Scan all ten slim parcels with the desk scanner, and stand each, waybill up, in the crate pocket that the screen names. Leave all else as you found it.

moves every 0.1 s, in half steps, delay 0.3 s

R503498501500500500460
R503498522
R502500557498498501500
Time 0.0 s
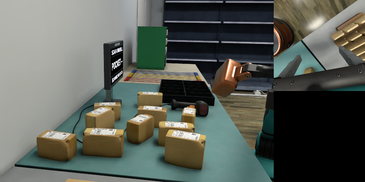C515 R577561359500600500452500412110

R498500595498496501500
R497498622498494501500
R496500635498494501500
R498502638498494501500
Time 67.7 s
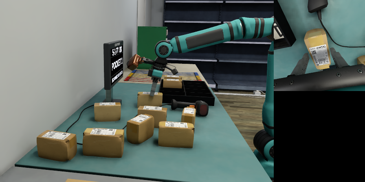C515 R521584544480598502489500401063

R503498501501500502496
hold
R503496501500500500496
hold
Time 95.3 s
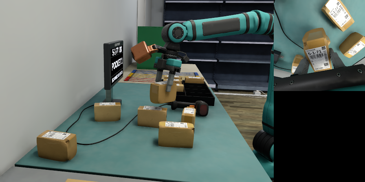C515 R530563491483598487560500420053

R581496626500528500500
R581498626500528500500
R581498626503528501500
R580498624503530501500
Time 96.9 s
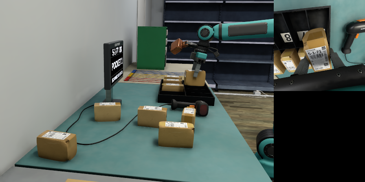C515 R580563571479598499499498400053

R521532532
hold
hold
hold
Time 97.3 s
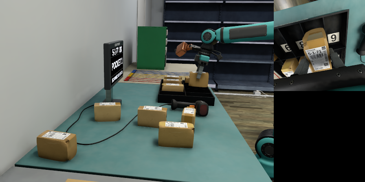C515 R589569587479598502487499401053

hold
hold
hold
R499498498
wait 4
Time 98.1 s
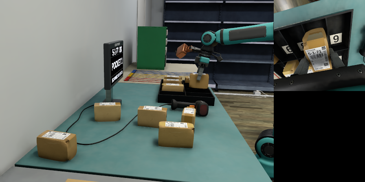C515 R590571588480598502486499401053

R503524498
R505552497
R505572497
R505572497
R505560497
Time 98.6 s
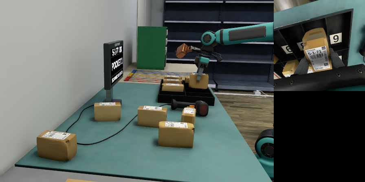C515 R590571588479598502486499401053

R504544495
R502526496
R502510499501500502510
R502502499501500502509
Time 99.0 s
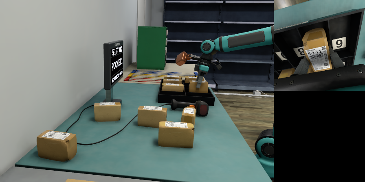C515 R590583587480598502486499401053

hold
hold
hold
hold
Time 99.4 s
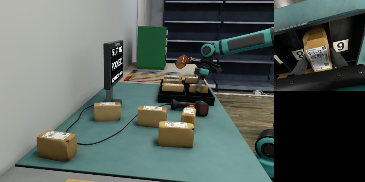C515 R590587587479598502486500401063

R502458499
R499420496500498500509
R492402469500488500500
R481416438500476500500
R469448406500464500500
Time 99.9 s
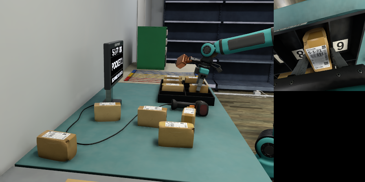C515 R590584587479598503486500401064

R463474386500456500500
R459490373500452500500
R459496369500450500500
R459498366498450501500
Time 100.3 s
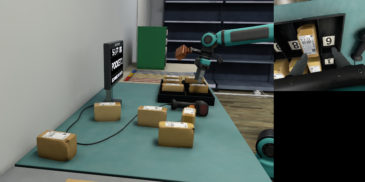C515 R587572577479598500500500400071

R459498366498450501500
R459500366497450499500
R458500367497450499500
R458500367497450499500
